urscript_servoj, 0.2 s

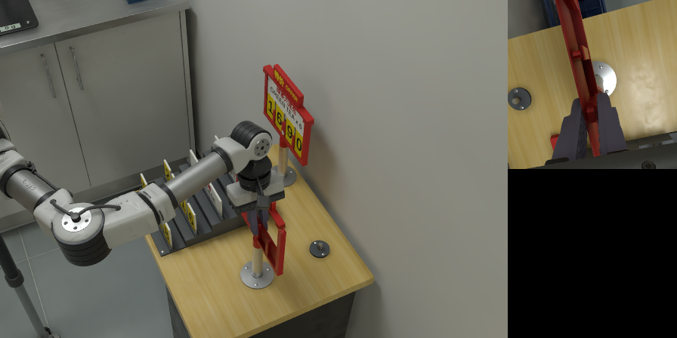R joints 59 92 -85 89 -100 98 104, 795 -182 184, 5 -20 -98, -96 -26 0, 12. Torso joints 673. Camera 623 -1024 1288, 13 67 -73, 99 -17 1
servoj([1.0249, 1.6049, -1.4796, 1.5586, -1.7456, 1.7184, 1.8153])
rq_move(228)
set_torso([0.673])

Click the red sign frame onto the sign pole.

servoj([1.0231, 1.6075, -1.4768, 1.5580, -1.7435, 1.7214, 1.8163])
rq_move(184)
